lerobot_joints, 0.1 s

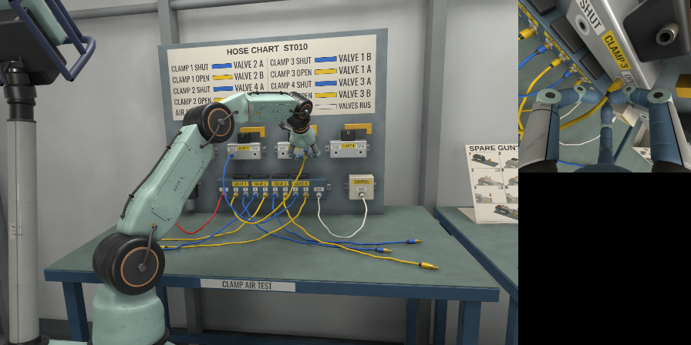R joints 39 28 54 34 54 19, 628 -360 258, 67 -7 -74, 27 -91 33, 16, tips 0 -17 132, 14 8 132, -11 10 132. Torso joints 151. Base. Camera -706 -402 463, 97 16 -19, 15 -99 -4
{"j1.pos": 38.8, "j2.pos": 28.1, "j3.pos": 54.0, "j4.pos": 33.6, "j5.pos": 54.1, "j6.pos": 19.5, "grip.pos": 11, "thumb_x.pos": 0.0, "thumb_y.pos": -16.8, "thumb_z.pos": 132.1, "index_x.pos": 14.0, "index_y.pos": 8.0, "index_z.pos": 131.5, "middle_x.pos": -11.4, "middle_y.pos": 10.3, "middle_z.pos": 131.9, "t1.pos": 150.9, "forward.pos": 0.0, "left.pos": 0.0, "turn_left.pos": 0.0}

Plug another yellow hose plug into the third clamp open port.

{"j1.pos": 39.3, "j2.pos": 27.1, "j3.pos": 55.2, "j4.pos": 34.1, "j5.pos": 54.3, "j6.pos": 18.9, "grip.pos": 17, "thumb_x.pos": 0.0, "thumb_y.pos": -19.8, "thumb_z.pos": 132.1, "index_x.pos": 17.0, "index_y.pos": 10.0, "index_z.pos": 132.5, "middle_x.pos": -18.4, "middle_y.pos": 10.3, "middle_z.pos": 131.9, "t1.pos": 150.9, "forward.pos": -0.1, "left.pos": 0.0, "turn_left.pos": 0.0}
